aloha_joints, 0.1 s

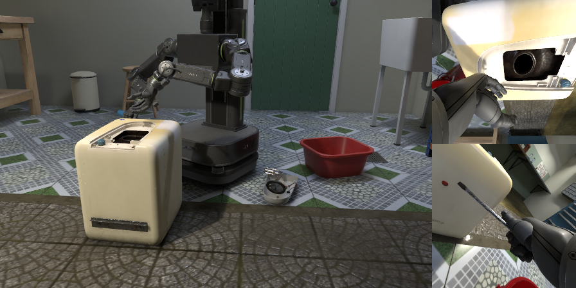R joints 10 59 -53 132 -5 -66 73, 401 -204 313, 18 0 -98, 98 1 18, 0, tips 53 82 66, 19 38 46, 5 26 54, -9 24 52, -24 36 63. L joints 64 37 -68 107 56 -61 -132, 587 41 494, 86 -46 -21, 32 16 93, 44, tips 12 -11 104, 17 -68 105, 3 -68 106, -11 -69 102, -23 -70 92. Torso joints 227. Base. Camera 1471 1119 779, -76 -57 -31, -60 80 0
[1.121, 0.648, -1.194, 1.862, 0.973, -1.056, -2.300, 0.55, 0.012, -0.011, 0.104, 0.017, -0.068, 0.105, 0.003, -0.068, 0.106, -0.011, -0.069, 0.102, -0.023, -0.070, 0.092, 0.175, 1.030, -0.918, 2.301, -0.079, -1.149, 1.276, 0.00, 0.053, 0.082, 0.066, 0.019, 0.038, 0.046, 0.005, 0.026, 0.054, -0.009, 0.024, 0.052, -0.024, 0.036, 0.063, 0.227, 0.000, 0.000, 0.000]

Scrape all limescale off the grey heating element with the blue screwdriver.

[1.121, 0.648, -1.194, 1.862, 0.973, -1.056, -2.299, 0.56, 0.013, -0.011, 0.105, 0.017, -0.068, 0.105, 0.003, -0.068, 0.106, -0.010, -0.069, 0.102, -0.023, -0.071, 0.092, 0.170, 1.024, -0.921, 2.300, -0.082, -1.158, 1.281, 0.00, 0.054, 0.081, 0.067, 0.019, 0.041, 0.046, 0.004, 0.028, 0.049, -0.010, 0.025, 0.049, -0.024, 0.036, 0.060, 0.227, 0.000, 0.000, 0.000]
